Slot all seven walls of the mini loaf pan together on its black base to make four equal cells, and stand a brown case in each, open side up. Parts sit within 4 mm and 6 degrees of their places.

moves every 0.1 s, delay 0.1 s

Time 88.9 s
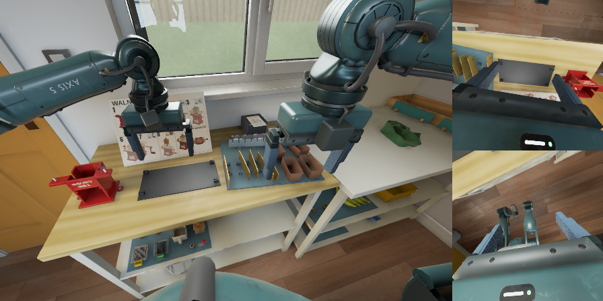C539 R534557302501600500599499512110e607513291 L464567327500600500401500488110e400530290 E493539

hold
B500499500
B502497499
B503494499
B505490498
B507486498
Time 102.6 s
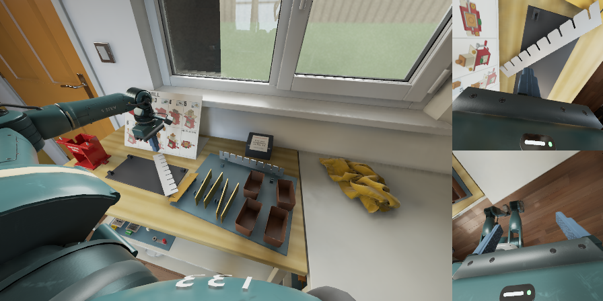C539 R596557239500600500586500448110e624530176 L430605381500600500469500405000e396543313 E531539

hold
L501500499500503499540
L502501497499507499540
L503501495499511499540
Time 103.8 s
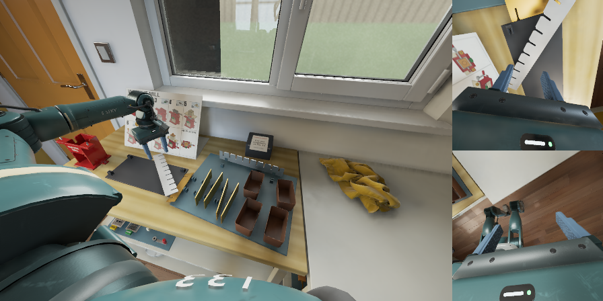C539 R596557239500600500586500448110e624530176 L434607375502600494427498431057e395543312 E531539

L504510494498515500500
L503513495499511500500
L501514497499507500500
L500509499
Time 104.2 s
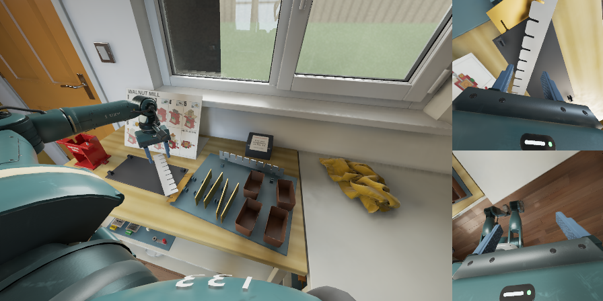C539 R596557239500600500586500448110e624530176 L435611372501600491414496449057e396544313 E531539

hold
L500500500500500500500
hold
L500502500
L500509500
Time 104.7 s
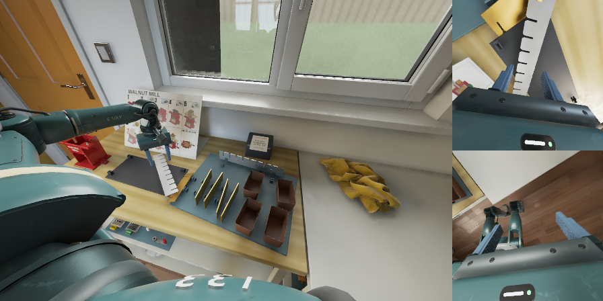C539 R596557239500600500586500448110e624530176 L435613372501600490412496452057e396544313 E531539

L500518499
L500523499
L500524499501500501500
L500520500
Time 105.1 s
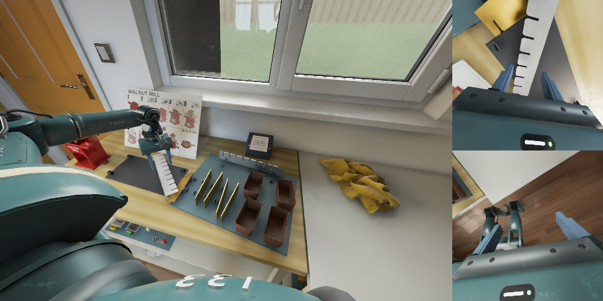C539 R596557239500600500586500448110e624530176 L435620372501599490413496452057e397545314 E531539

L500514500500500500500
L499510501
L500508500
L500505500
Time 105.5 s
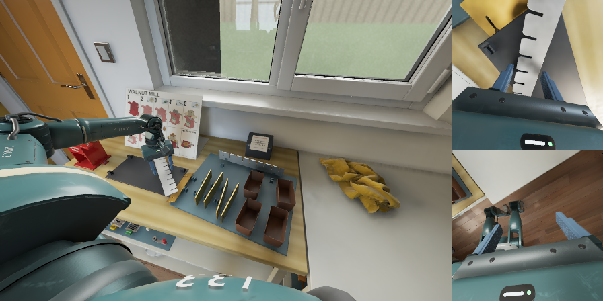C539 R596557239500600500586500448110e624530176 L435627372500600490413496452057e398547315 E531539

hold
hold
L500500500500500500460
L500500500500500500460
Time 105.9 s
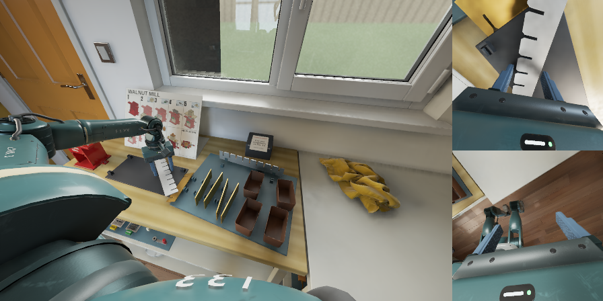C539 R596557239500600500586500448110e624530176 L435628372501600490413496452057e398547315 E531539

L500500500500500500460
L500500500500500500460
L500500500500500500490
L500500500500500500490
L500500500500500500490
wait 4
R493503508503501503460 L500493500
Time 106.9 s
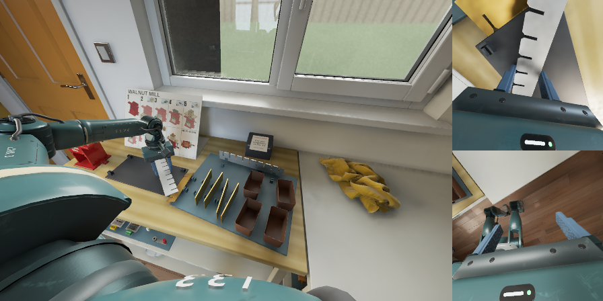C539 R596557239500600500586500448110e624530176 L435628372501600490413496452047e398547315 E531539

R485506518507503507460 L500485500
R478509526510504510460 L501479500
R474510531513504512460 L501474500
R472511534514505513460 L500463500
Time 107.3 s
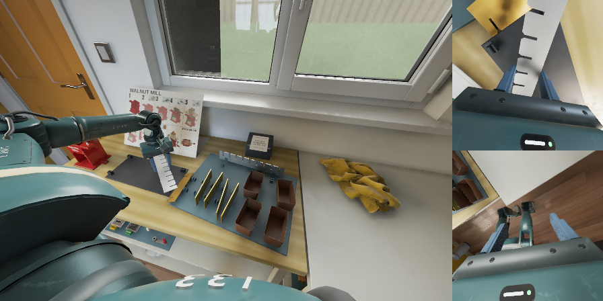C539 R588560247490599511582515445083e624530177 L435621371501600490413496452047e397546314 E531539

R472510534514505514460 L501454500
R472510534514505514460 L507449499
R473510534514505513460 L516451498500500500500
R473510534514505513500e502501507 L530463495501500500500
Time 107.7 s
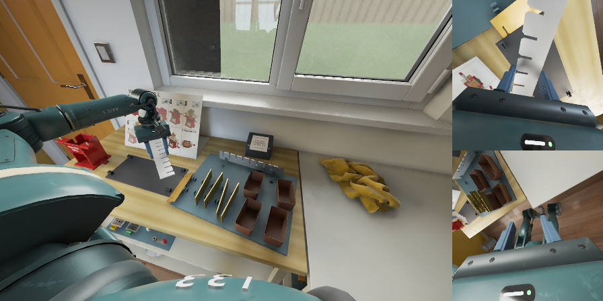C539 R576564262472591532573541445047e625532180 L437601371501600491413496452047e395543312 E531539

R473510535514505514500 L544476492
R473509535515505514500 L552484490501500500500e517498518
R474509534515505513500 L554488489502500500500e520497519
R474509534514505513500 L554490489e523497520
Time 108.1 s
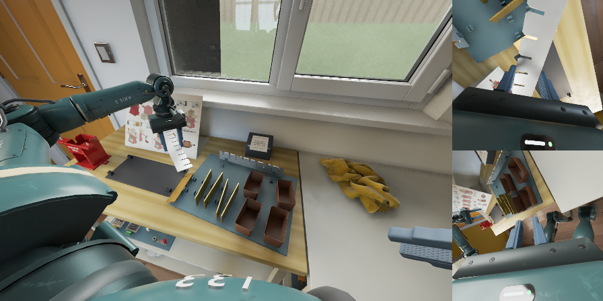C539 R565569277459575552558565452021e627533184 L456591367500600493413497452047e400542317 E531539

R474509534514505513500 L554490490502500499500
R475509534514506513500 L554490490502500499500
R474509532514505513500 L553489490502500500500
R474508531514504513500 L552489490502500500500
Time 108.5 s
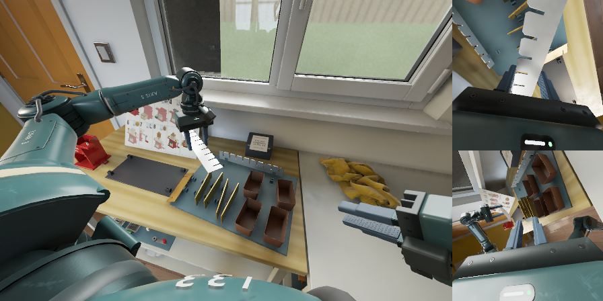C539 R554572291451554568541583463021e629536195 L479587363500600496413498451047e411541326 E531539

R475507531514504513500e496553531 L552490490
R475507532514505514500e490567528 L551490491502500500500
R476508532514506514500 L548490491502500500500
R478506529513505512500e473574517 L536493493
